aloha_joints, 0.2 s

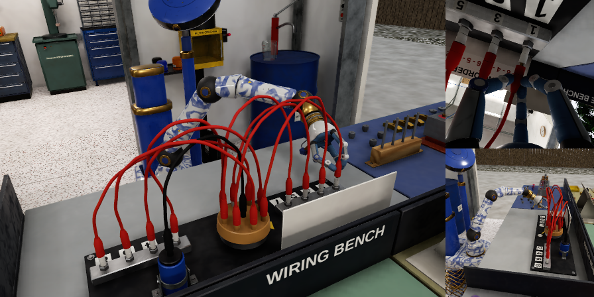R joints -52 28 -9 72 -56 50 -2, 634 348 109, 87 -9 -48, 19 97 15, 9, tips 0 -19 145, 8 5 144, -5 7 143. Torso joints 267. Base. Camera 1258 -283 592, -82 36 -45, 42 91 -4
[-0.906, 0.491, -0.154, 1.250, -0.973, 0.878, -0.041, 0.06, 0.000, -0.019, 0.145, 0.008, 0.005, 0.144, -0.005, 0.007, 0.143, 0.267, 0.000, 0.000, 0.000]

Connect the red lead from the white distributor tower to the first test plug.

[-0.907, 0.501, -0.157, 1.264, -0.977, 0.866, -0.023, 0.11, -0.001, 0.013, 0.123, -0.003, -0.015, 0.132, 0.013, -0.018, 0.121, 0.267, 0.000, 0.000, 0.000]
